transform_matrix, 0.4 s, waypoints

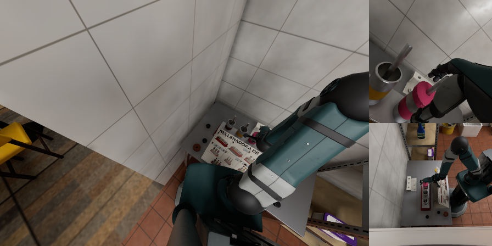R 434 -185 218, 20 -10 -98, 85 -47 22, 85, tips 15 -2 125, 24 97 126, 6 97 126. Base. Camera 6 189 931, 49 12 -86, 24 -97 0
matrix: 0.484 0.853 0.197 0.434 0.875 -0.474 -0.097 -0.185 0.011 0.219 -0.976 0.218; gripper: 0.085; thumb: 0.015 -0.002 0.125; index: 0.024 0.097 0.126; middle: 0.006 0.097 0.126
base: 0.000 0.000 0.000

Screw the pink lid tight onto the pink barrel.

matrix: 0.484 0.853 0.196 0.433 0.875 -0.474 -0.097 -0.184 0.010 0.218 -0.976 0.218; gripper: 0.091; thumb: 0.015 -0.007 0.124; index: 0.024 0.099 0.125; middle: 0.006 0.101 0.125
base: 0.000 0.000 -0.001
